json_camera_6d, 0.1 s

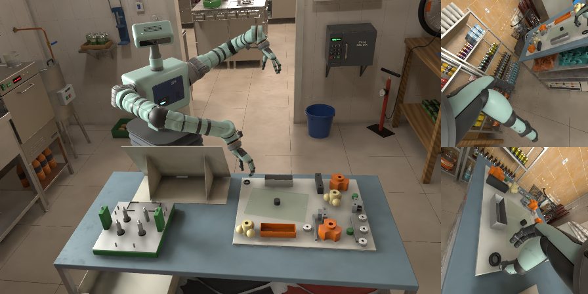R 115 106 1574, 9 84 53, 66 35 -67, 40, tips 13 13 105, 20 66 106, 5 66 105. L 263 -406 1886, 9 85 52, -69 -33 64, 81, tips 13 10 103, 18 -89 104, 3 -89 105. Base. Camera 1003, -9 -85 -53
{"right": {"position": [0.115, 0.106, 1.574], "rotation": [0.748, -0.408, 0.524, 0.659, 0.352, -0.665], "gripper": 0.040, "thumb": [0.013, 0.013, 0.105], "index": [0.020, 0.066, 0.106], "middle": [0.005, 0.066, 0.105]}, "left": {"position": [0.263, -0.406, 1.886], "rotation": [-0.717, 0.418, -0.558, -0.691, -0.327, 0.644], "gripper": 0.081, "thumb": [0.013, 0.010, 0.103], "index": [0.018, -0.089, 0.104], "middle": [0.003, -0.089, 0.105]}, "base": [0.000, 0.000, 0.000]}

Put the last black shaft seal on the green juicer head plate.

{"right": {"position": [0.115, 0.111, 1.576], "rotation": [0.747, -0.408, 0.524, 0.659, 0.352, -0.665], "gripper": 0.040, "thumb": [0.012, 0.013, 0.105], "index": [0.020, 0.066, 0.106], "middle": [0.005, 0.066, 0.105]}, "left": {"position": [0.263, -0.406, 1.886], "rotation": [-0.717, 0.418, -0.558, -0.691, -0.327, 0.644], "gripper": 0.081, "thumb": [0.013, 0.010, 0.103], "index": [0.018, -0.089, 0.104], "middle": [0.003, -0.089, 0.105]}, "base": [0.000, 0.000, 0.000]}
